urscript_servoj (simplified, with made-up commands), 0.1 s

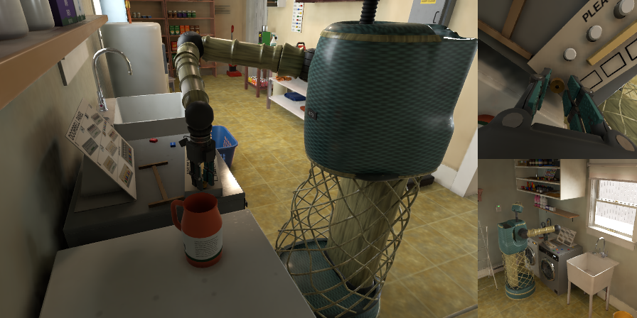R joints 99 29 70 118 90 73 -27, 595 16 60, 0 0 -100, -91 -41 0, 33. Torso joints 671. Base. Camera 718 813 573, -26 -84 -47, -96 29 1
servoj([1.7333, 0.4985, 1.2283, 2.0536, 1.5727, 1.2736, -0.4662])
rq_move(180)
set_torso([0.671])
set_base([0.000, 0.000, 0.0000])

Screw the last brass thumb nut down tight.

servoj([1.7300, 0.4970, 1.2315, 2.0502, 1.5748, 1.2821, -0.8956])
set_base([0.000, 0.000, -0.0001])
